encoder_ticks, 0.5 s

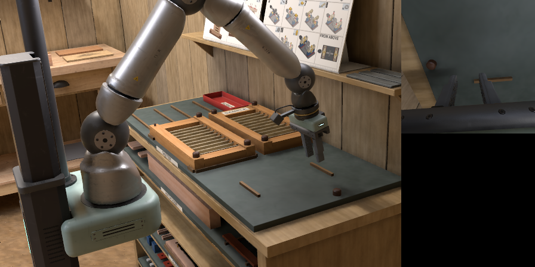R joints 15 30 3 106 2 32 -15, 572 -108 105, 20 0 -98, -1 100 0, 36. Torso joints 480. Base. Camera -213 -1183 640, 37 87 -33, 91 -41 -8
2217,2393,2081,3257,2075,2415,1879,36,480,0,0,2048

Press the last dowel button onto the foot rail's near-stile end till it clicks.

2327,2465,2095,3191,2086,2416,1769,36,480,0,0,2048
